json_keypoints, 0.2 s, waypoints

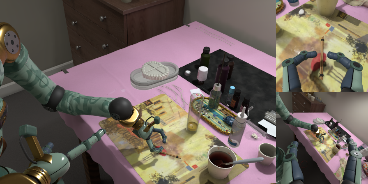R 343 -116 342, 12 94 -31, 90 3 43, 83, tips 0 -50 96, 0 49 97. L 485 158 32, 77 -17 -61, -22 -98 0, 15, tips 0 14 84, 0 -13 84. Camera 484 -398 677, -11 77 -63, 99 14 0
{"right": {"points": [328.7, -229.5, 379.4, 296.5, -117.6, 320.1, 389.9, -115.1, 364.1], "thumb": [0.0, -49.5, 96.5], "index": [0.0, 49.0, 96.9]}, "left": {"points": [392.7, 178.2, 105.0, 481.4, 140.2, 31.5, 489.2, 174.9, 31.6], "thumb": [0.0, 13.7, 84.2], "index": [0.0, -12.7, 84.5]}}

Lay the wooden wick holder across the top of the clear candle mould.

{"right": {"points": [328.5, -229.0, 379.5, 296.3, -117.1, 320.1, 389.7, -114.6, 364.1]}, "left": {"points": [394.6, 178.4, 98.9, 483.4, 140.4, 25.5, 491.2, 175.1, 25.6], "thumb": [0.0, 13.7, 84.3], "index": [0.0, -13.5, 84.9]}}
